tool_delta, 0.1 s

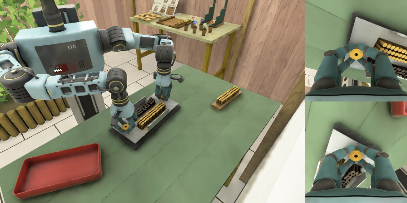R -124 526 472, 0 100 0, -99 0 16, 5, tips 19 -11 131, 19 11 131, -19 10 130, -19 -10 130. L 38 526 665, 0 100 0, -38 0 -92, 5, tips 19 11 130, 19 -10 131, -19 -10 130, -19 11 130. Base. Camera 582, -2 64 77, 100 3 0

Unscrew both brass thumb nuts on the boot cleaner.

R501500500500500499501t499499500m500500501r500500500 L499500500500500499499t499500500i500501500m500501500r500500500 B500500500
